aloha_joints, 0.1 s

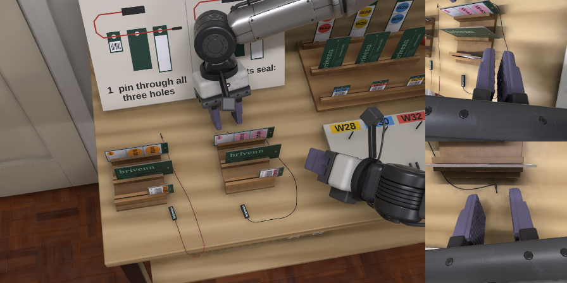R joints 11 -10 -4 61 17 -78 74, 414 -49 38, -13 42 -90, 96 30 0, 31. L joints -24 18 -29 98 41 -20 85, 263 74 88, 55 -60 -59, -78 -11 -62, 8. Torso joints 668. Base. Camera 475 443 884, -3 -46 -89, -100 4 2
[-0.415, 0.307, -0.505, 1.717, 0.712, -0.353, 1.483, 0.08, 0.187, -0.167, -0.063, 1.065, 0.305, -1.370, 1.294, 0.33, 0.668, 0.000, 0.000, 0.000]

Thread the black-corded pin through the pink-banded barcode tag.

[-0.414, 0.307, -0.505, 1.716, 0.712, -0.352, 1.483, 0.09, 0.171, -0.176, -0.127, 1.082, 0.151, -1.323, 1.390, 0.15, 0.668, 0.000, 0.000, 0.000]
